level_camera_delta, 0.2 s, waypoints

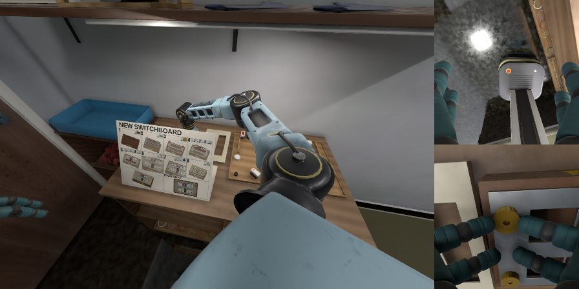R -135 583 563, 1 100 4, -97 0 25, 19, tips 19 -17 108, 19 17 108, -19 14 109, -19 -14 107. L -464 354 76, 0 100 0, 58 0 81, 112, tips 19 66 131, 19 -66 131, -19 -66 131, -19 66 131. Base. Head -54 46. Camera 625, 0 72 70, 100 0 0

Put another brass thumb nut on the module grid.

R498500500500482500502t500498500i500502500m500502500r500498500 L500500500500500500500 B500500500 E501500
